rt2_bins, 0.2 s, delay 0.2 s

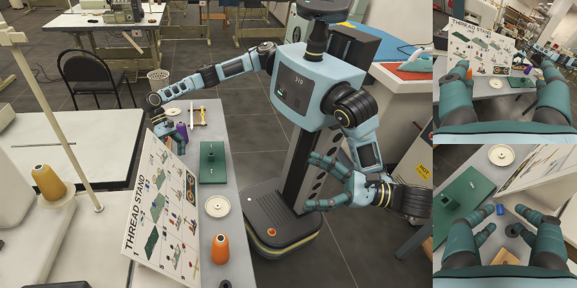R 573 -64 96, -15 65 -74, 95 29 6, 31, tips 19 -24 131, 19 24 131, -19 24 131, -19 -24 131. L 331 367 278, 73 -68 -7, -62 -70 35, 112, tips 19 66 131, 19 -66 131, -19 -66 131, -19 66 131. Base. Camera 725 631 754, -32 -68 -66, -91 42 1

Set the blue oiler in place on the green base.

0 128 128 127 128 127 129 184 128 128 128 128 128 128 128 128 128 128 128 128 128 128 128 128 128 128 0 128 128 128 128 128 128 128 128 128 128 128 128 128 128 128
